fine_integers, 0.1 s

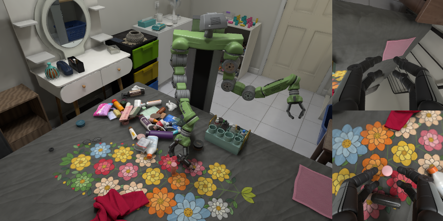R 758 -143 132, 43 -26 -87, -51 -86 0, 41, tips 18 -28 147, 18 29 146, -18 29 147, -18 -28 147. L 401 634 253, 70 12 -71, 25 88 40, 24, tips 18 20 147, 18 -20 147, -18 -20 147, -18 20 147. Base. Camera 1621 -142 1163, -78 -7 -62, -11 99 3
75843,-14337,13218,28044,-7603,7519,4131,1821,-2822,14676,1842,2909,14627,-1842,2900,14677,-1842,-2835,14661,40134,63444,25346,5008,23362,3740,2398,1828,1993,14659,1842,-2006,14693,-1842,-1985,14662,-1842,1987,14673,0,0,0

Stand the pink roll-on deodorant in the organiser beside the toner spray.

76650,-14807,10731,28146,-7668,7479,4140,1821,-2814,14677,1842,2917,14621,-1842,2864,14671,-1842,-2871,14660,40158,63440,25340,5012,23364,3746,2414,1828,2013,14665,1842,-1996,14697,-1842,-1942,14654,-1842,2017,14668,-2,4,-1
